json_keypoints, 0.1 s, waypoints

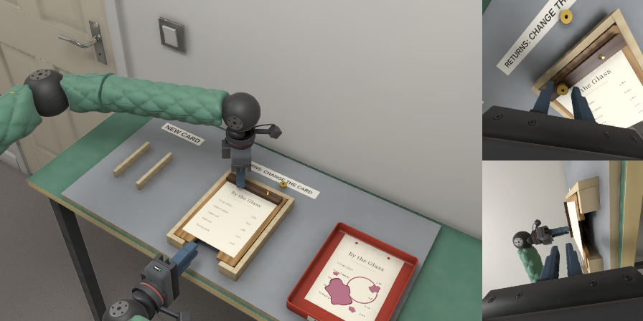R 657 -70 93, 94 34 -4, -4 -1 -100, 13. L 885 59 77, 0 0 -100, -58 -82 0, 34. Base. Camera 331 -679 1026, 43 57 -69, 80 -60 0
{"right": {"points": [544.1, -110.9, 97.8, 657.3, -69.3, 109.9, 656.1, -69.7, 76.6]}, "left": {"points": [885.7, 58.3, 197.1, 869.8, 36.8, 77.1, 900.7, 80.6, 77.1]}, "base": [0.0, 0.0, 0.000]}

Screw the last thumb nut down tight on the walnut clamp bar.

{"right": {"points": [544.7, -111.0, 98.1, 657.9, -69.5, 110.3, 656.7, -69.9, 76.9]}, "left": {"points": [888.5, 57.3, 213.7, 872.8, 35.7, 93.7, 903.7, 79.6, 93.8]}, "base": [0.1, -0.2, 0.001]}
